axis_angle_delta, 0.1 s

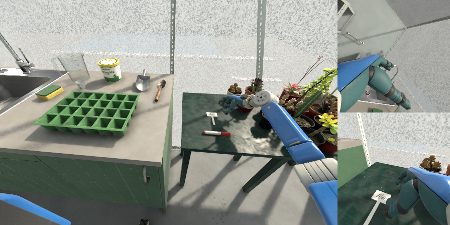R 737 -230 812, -1 62 -79, 100 2 0, 30, tips 16 16 107, 16 78 107, 6 44 74. L 410 509 1312, 99 14 -7, 12 -97 -20, 96, tips 15 12 123, 21 -106 124, 4 -106 125. Base. Head 6 41. Camera 136 10 1288, 75 8 -66, 11 -99 0

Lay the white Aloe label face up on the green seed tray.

right position: 0.1 1.2 -2.6; rotation: -0.10 0.04 -0.99 0.1; thumb: 0.0 0.0 0.0; index: 0.0 0.0 0.0; middle: 0.0 0.0 -0.1
left position: 0.0 0.0 0.0; rotation: 0.53 -0.85 -0.04 0.1
base: 0.0 0.0 0.0
